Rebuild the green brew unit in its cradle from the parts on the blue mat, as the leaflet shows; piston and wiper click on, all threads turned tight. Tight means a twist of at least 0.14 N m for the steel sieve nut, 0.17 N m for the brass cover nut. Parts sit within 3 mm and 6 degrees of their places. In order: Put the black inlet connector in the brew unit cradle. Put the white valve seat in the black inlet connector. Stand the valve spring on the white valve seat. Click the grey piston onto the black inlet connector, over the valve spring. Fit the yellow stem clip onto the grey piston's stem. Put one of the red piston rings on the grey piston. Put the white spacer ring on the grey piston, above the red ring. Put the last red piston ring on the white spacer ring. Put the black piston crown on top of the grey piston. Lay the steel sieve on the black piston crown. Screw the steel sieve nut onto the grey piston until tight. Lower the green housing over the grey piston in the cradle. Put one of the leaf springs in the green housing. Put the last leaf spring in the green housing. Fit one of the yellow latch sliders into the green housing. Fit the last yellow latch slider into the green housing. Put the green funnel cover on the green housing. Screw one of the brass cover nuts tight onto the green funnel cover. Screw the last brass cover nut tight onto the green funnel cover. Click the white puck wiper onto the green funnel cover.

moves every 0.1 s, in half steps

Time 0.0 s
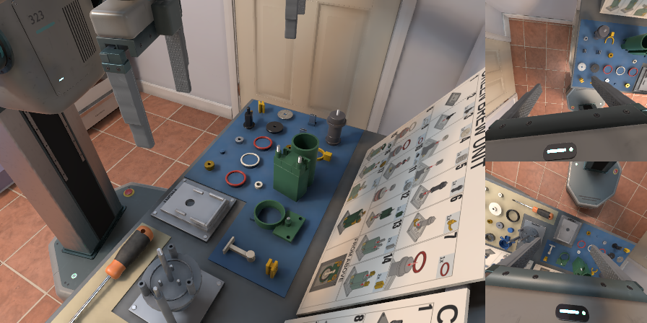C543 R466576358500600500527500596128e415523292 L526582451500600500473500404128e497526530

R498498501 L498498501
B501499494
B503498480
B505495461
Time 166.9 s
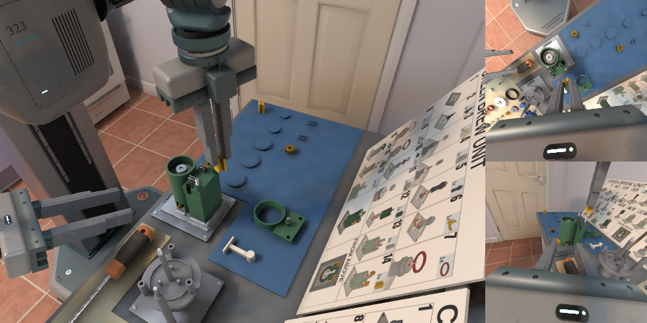C543 R444610344577534555558500419046e315566278 L485593352501600499580500560013e507524436

L458482563501430502500
L471532544501452502500e505490520
L485564523e510518503
L495566511
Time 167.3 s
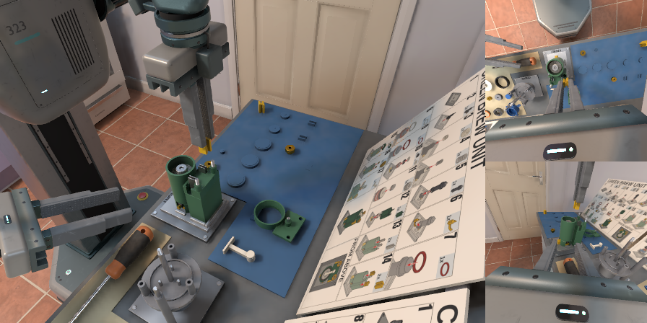C543 R444610344577534555558500419046e315566278 L478593362500600500550500586013e507520442

L497542503500496500500
L497520503
hold
hold
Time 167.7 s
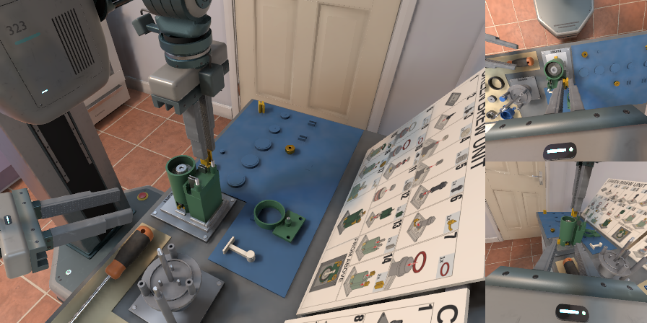C543 R444610344577534555558500419046e315566278 L478599362500600500549500587013e508522441

hold
hold
L499506502
L499512502
L499516504
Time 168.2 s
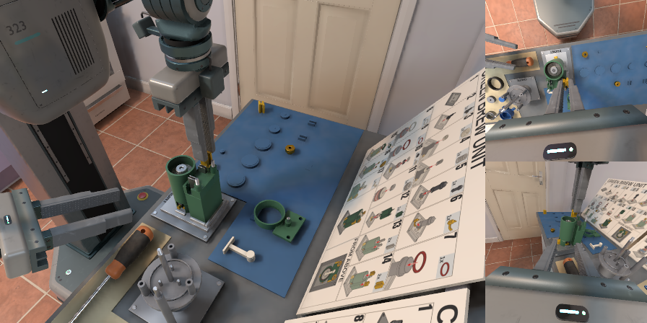C543 R444610344577534555558500419046e315566278 L478600362500600500549500587013e508523441

L499516504
hold
hold
L499500502
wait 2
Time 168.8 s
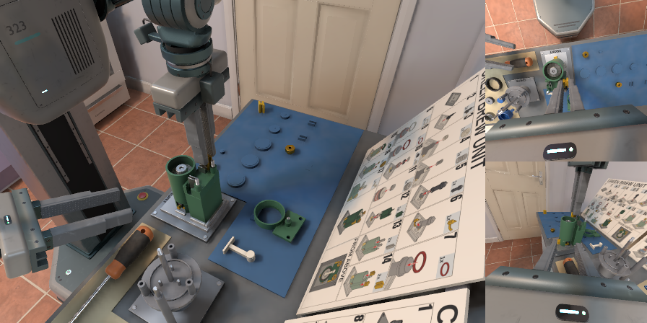C543 R444610344577534555558500419046e315566278 L478602362500600500549500587013e509524440

L499506504
L499514504
L499514504
L499508502500500500510
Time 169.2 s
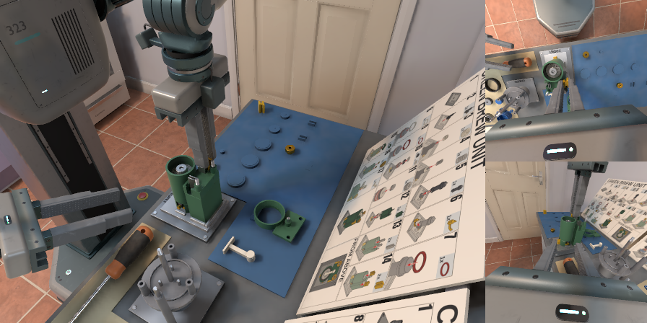C543 R444610344577534555558500419046e315566278 L478604362500600500549500587013e509525440

L499500502500500500507
hold
L499498504
L499494504
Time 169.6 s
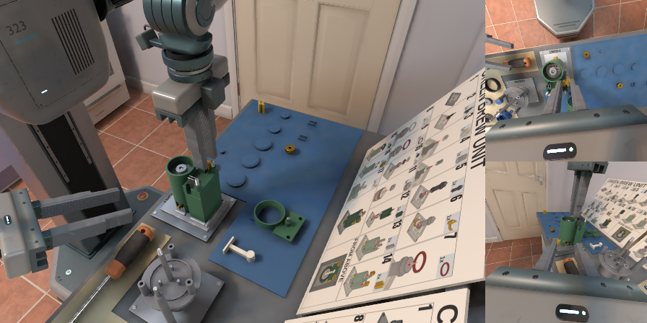C543 R444610344577534555558500419046e315566278 L478604362500600500549500587020e509525440

L499476504
L502454509498502499500
L511450534498512499500
L525460567500524500506
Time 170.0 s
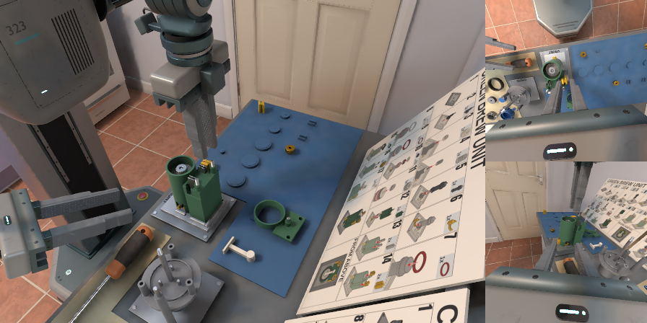C543 R444610344577534555558500419046e315566278 L479598364500600500552500586020e509523442

L536490601500534500500
L546516620500542500500
L547536629500544500500
L549542632500546500500
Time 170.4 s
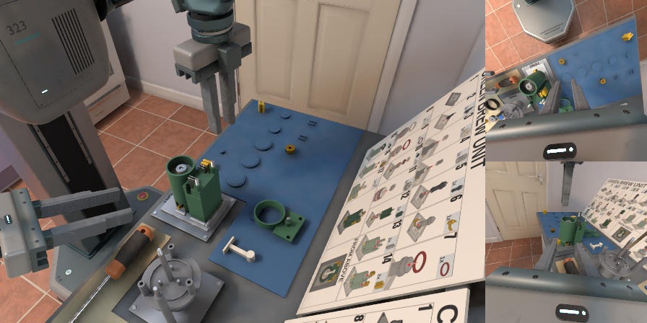C543 R444610344577534555558500419046e315566278 L485600381500600499568500573026e515525460

L546542633502546501500e530542631
L548544634502546501500e523544635
L548544634502548501500e514544637
L548542634502546501500
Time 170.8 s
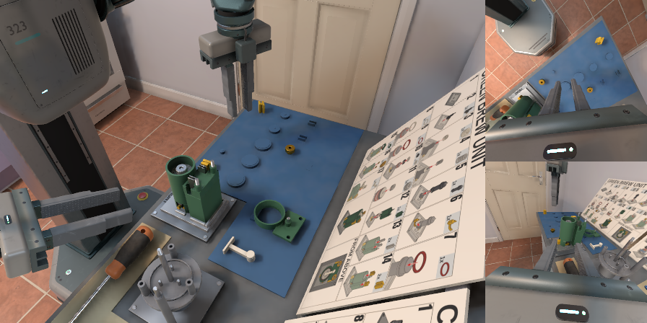C543 R444610344577534555558500419046e315566278 L494608405500600499587500550026e520533483

L548542634502546501500
L549542632501546498500
L547542629501546498500
L543542622501544498500e473544629
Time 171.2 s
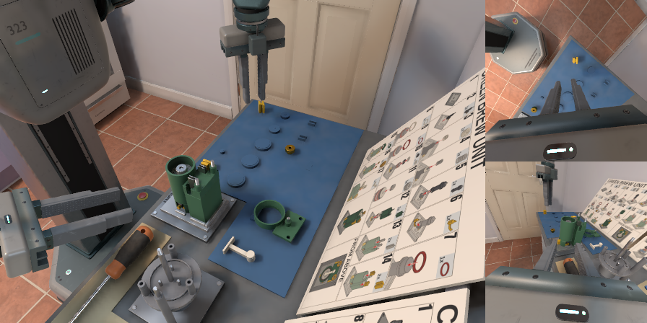C543 R444610344577534555558500419046e315566278 L502615427500600499597500525026e518541508

L534540601502534501500e473536605
L525538573502526501500e478528571
L514526541
hold
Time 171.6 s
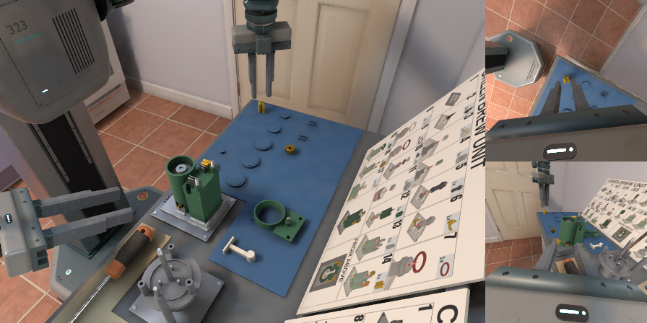C543 R444610344577534555558500419046e315566278 L506621438500600500599500511026e514547523

hold
hold
hold
hold
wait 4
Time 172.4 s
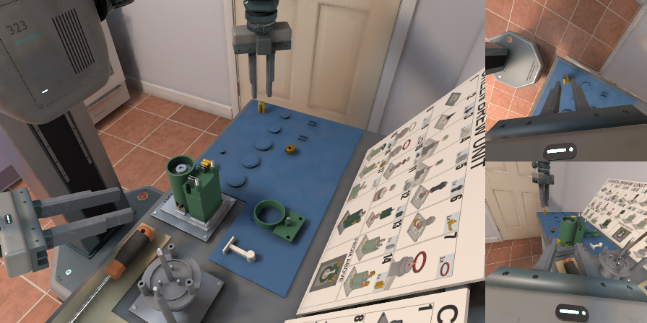C543 R444610344577534555558500419046e315566278 L506621439500600500599500511026e514547523

L498514499
L498530499500502500500
L498538501
L498536501
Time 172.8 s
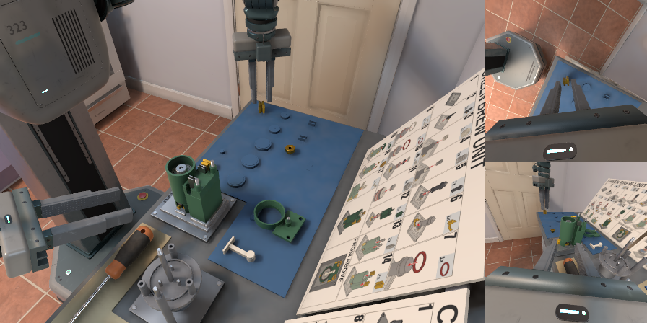C543 R444610344577534555558500419046e315566278 L506626438500600500600500510026e514549522

L498522501
hold
hold
L499500502498500499474
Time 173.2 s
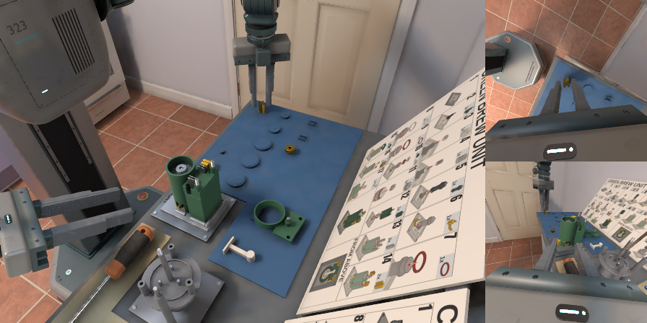C543 R444610344577534555558500419046e315566278 L506628438500600500600500510023e515550522

hold
L499498502
hold
L499494502
L499476502
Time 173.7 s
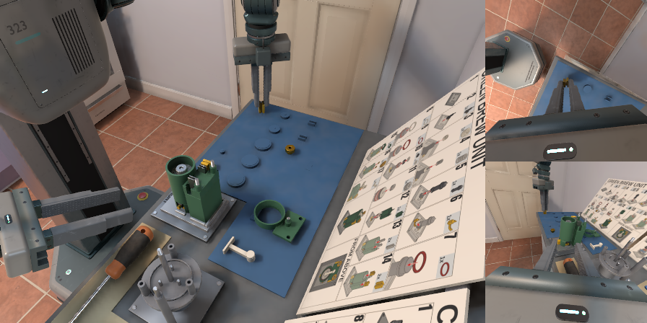C543 R444610344577534555558500419046e315566278 L506628438500600499600500510013e514551523

L497454497500504500500
L484438469500524500500
L471436434500546500500e521456423
L459440401502568499500e532454384
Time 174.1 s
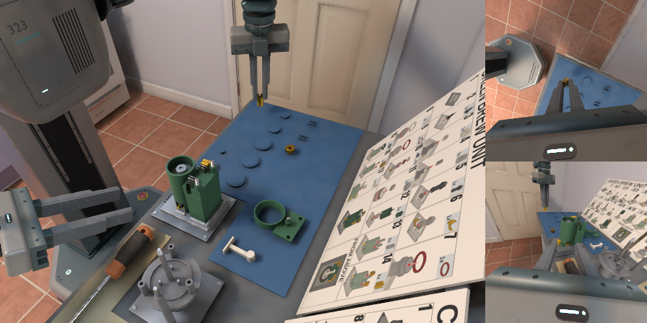C543 R444610344577534555558500419046e315566278 L504620434500600499600500499013e516546519

L451448383502580499500e531456363
L447450375500588500500e525462357
L447452375500590500500
L447452377498590501500
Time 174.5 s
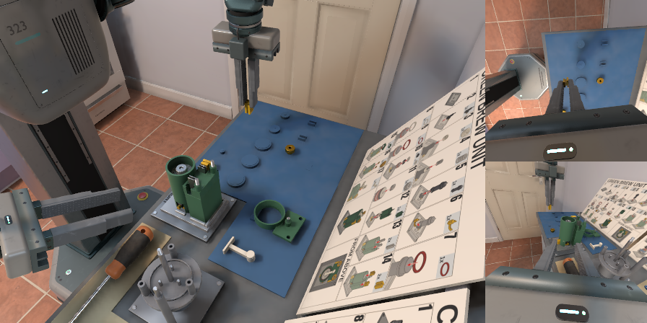C543 R444610344577534555558500419046e315566278 L496611414500600501588500453013e520539495

L447454377498588501500
L447454375498588501500
L447454375498588499500e485480359
L447454377498588499500e476478361
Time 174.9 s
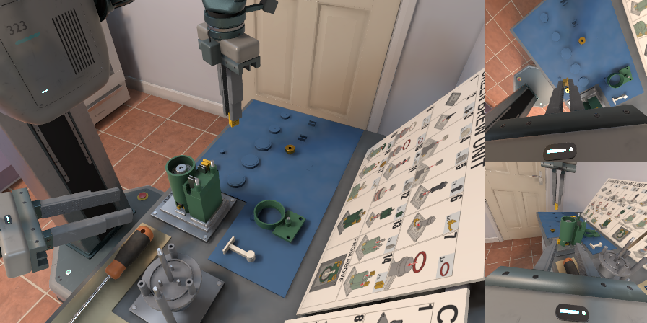C543 R444610344577534555558500419046e315566278 L488604393500600500554500416013e520536472

L447452377498588499500
L447452377498590499500
L449452378498590499500
L449454378498590499500
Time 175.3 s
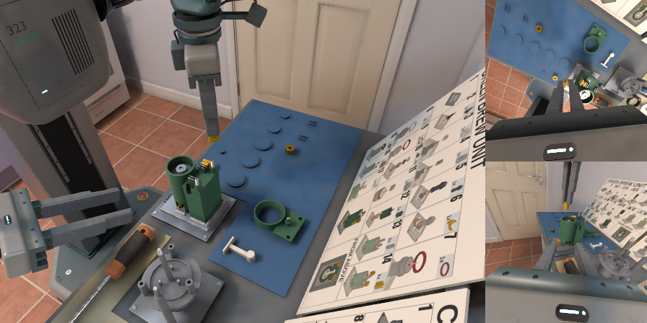C543 R444610344577534555558500419046e315566278 L480596372500600500505500400013e515533449

L448458380498586499500
L453478392498578499500
L460504410499566498500
L476534444498542499500
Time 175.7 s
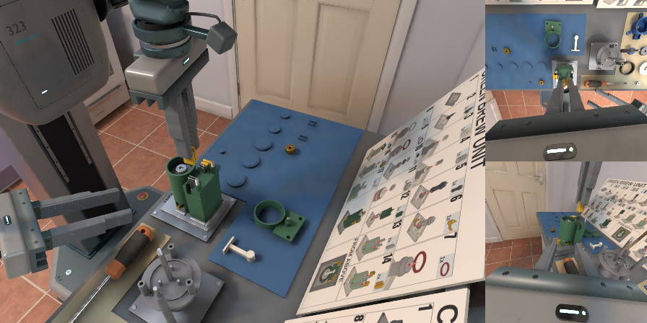C543 R444610344577534555558500419046e315566278 L473591355500600500464500407013e507533430

L488550474498522499500e490530468
L497542495
L499524502
hold
